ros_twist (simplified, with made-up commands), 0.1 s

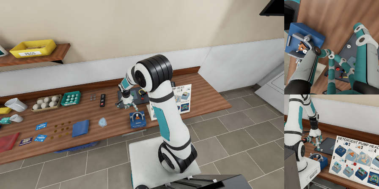R 522 192 147, 1 0 -100, 91 -41 1, 14, tips 0 -15 145, 90 -29 145, 8 12 146, -9 12 146, -90 -29 145. Base. Camera 18 172 881, 63 -14 -76, -21 -98 0

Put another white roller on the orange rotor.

twist: {linear: {x: -0.232, y: -0.099, z: -0.014}, angular: {x: 0.05, y: 0.04, z: -0.22}}
gripper: {position: 0.000}
thumb: {thumb_x: 0.000, thumb_y: 0.000, thumb_z: 0.000}
index: {index_x: 0.000, index_y: 0.000, index_z: 0.000}
middle: {middle_x: 0.000, middle_y: 0.000, middle_z: 0.000}
ring: {ring_x: 0.000, ring_y: 0.000, ring_z: 0.000}
little: {little_x: 0.000, little_y: 0.000, little_z: 0.000}
cmd_vel: {linear: {x: 0.000, y: 0.000}, angular: {z: 0.00}}
